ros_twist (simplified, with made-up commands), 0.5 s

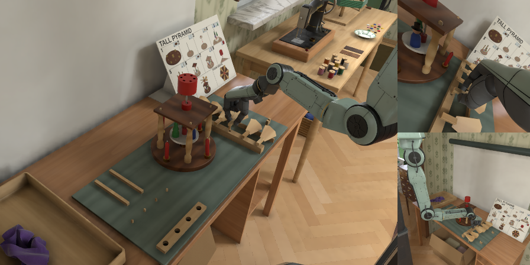R 561 -114 75, 1 3 -100, 100 3 1, 0, tips 19 43 148, 22 69 150, 8 52 77, -13 51 68. Base. Camera 30 777 821, 48 -62 -62, -75 -66 8

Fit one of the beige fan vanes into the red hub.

twist: {linear: {x: 0.046, y: 0.074, z: 0.201}, angular: {x: 0.01, y: -0.02, z: 0.58}}
gripper: {position: 0.001}
thumb: {thumb_x: 0.000, thumb_y: 0.000, thumb_z: 0.000}
index: {index_x: 0.000, index_y: 0.000, index_z: 0.000}
middle: {middle_x: 0.000, middle_y: 0.000, middle_z: 0.000}
ring: {ring_x: 0.000, ring_y: 0.000, ring_z: 0.000}
cmd_vel: {linear: {x: 0.000, y: 0.000}, angular: {z: 0.000}}
